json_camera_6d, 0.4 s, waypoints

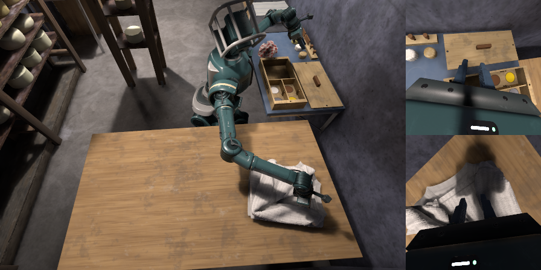R 476 308 939, 43 61 67, -38 79 -47, 33. L 586 -523 1199, 65 54 54, -28 82 -49, 26. Base. Camera 1060, -3 -52 -85
{"right": {"position": [0.476, 0.308, 0.939], "rotation": [0.817, 0.046, -0.575, -0.378, 0.795, -0.475], "gripper": 0.033}, "left": {"position": [0.586, -0.523, 1.199], "rotation": [0.712, -0.168, -0.682, -0.277, 0.825, -0.493], "gripper": 0.026}, "base": [0.000, 0.000, 0.000]}

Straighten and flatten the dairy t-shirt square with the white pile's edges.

{"right": {"position": [0.464, 0.307, 0.904], "rotation": [0.715, 0.204, -0.669, -0.583, 0.701, -0.410], "gripper": 0.051}, "left": {"position": [0.585, -0.523, 1.199], "rotation": [0.712, -0.168, -0.682, -0.278, 0.825, -0.493], "gripper": 0.026}, "base": [0.000, 0.000, 0.000]}
